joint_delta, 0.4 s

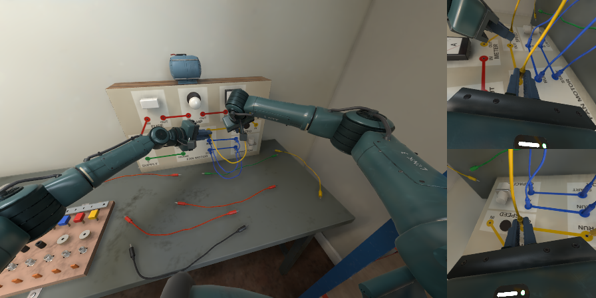R joints 92 32 -88 80 -127 81 -137, 661 -227 193, 59 -27 -76, 0 94 -33, 9. L joints 75 14 -77 62 113 -24 37, 662 -91 186, 45 -84 -29, 1 33 -94, 10. Torso joints 330. Base. Head -14 35. Camera 115 -21 496, 79 -20 -57, -24 -97 0

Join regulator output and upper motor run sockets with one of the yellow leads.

R497465499420502467463491 L492447553389526451420490 B500500500 E499500
